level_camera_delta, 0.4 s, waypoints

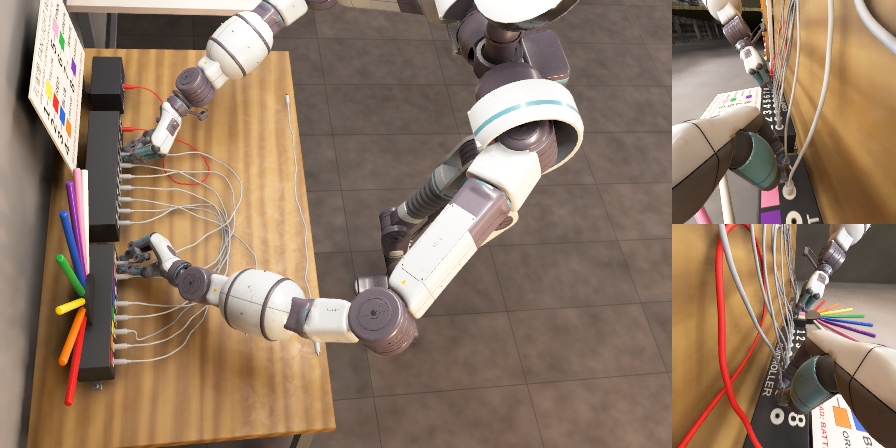R -332 1560 1130, -85 50 -16, 12 -11 -99, 0, tips 20 45 153, 24 71 156, 9 56 78. L -289 1561 799, -86 51 -6, 14 13 -98, 0, tips 19 -46 153, 24 -72 156, 9 -56 79. Base. Camera 1608, 13 85 52, 99 -15 0

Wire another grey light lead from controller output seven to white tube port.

R497501500t511528489i504475490m500500500 L494500498500500500501t504475490i504526490m500500499 B500500500
